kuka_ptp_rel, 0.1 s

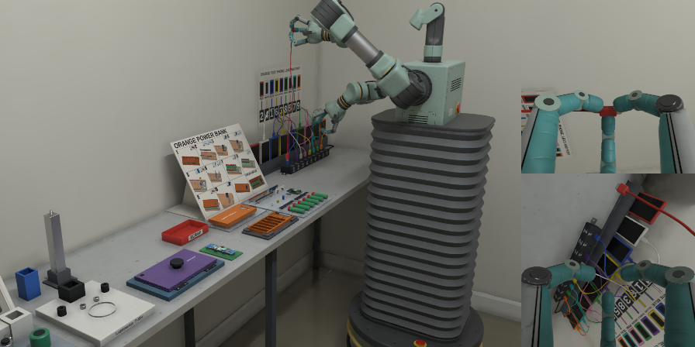R joints 74 16 -84 129 92 -149 158, 491 -20 238, 73 0 -68, 68 0 73, 36, tips 0 -26 133, 22 12 133, -22 13 133. L joints 138 25 -111 124 64 -103 -9, 573 82 639, 100 0 7, -6 50 86, 16, tips 0 16 132, 14 -7 131, -14 -8 131. Torso joints 386. Base. Camera -471 1924 679, 52 -80 -29, -84 -54 0

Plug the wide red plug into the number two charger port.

R: PTP_REL {A1 2.21, A2 -1.88, A3 -2.34, A4 -0.82, A5 0.55, A6 1.48, A7 1.98}
R: GRIP(35.7)
L: PTP_REL {A1 1.51, A2 -1.52, A3 1.06, A4 -1.63, A5 2.34, A6 0.24, A7 -0.90}
L: GRIP(0.7)
